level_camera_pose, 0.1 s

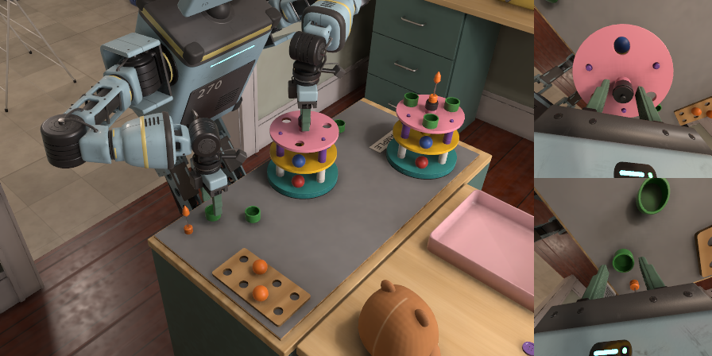R -152 961 1035, 0 100 0, 52 0 -86, 54. L 90 824 1205, 0 100 1, 2 1 -100, 46. Base. Camera 1022, -1 65 76, 100 1 0
R462740509500600500552500414054 L523706551500600501502501400046 B500500500

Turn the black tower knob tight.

L523706551500600500538501408046
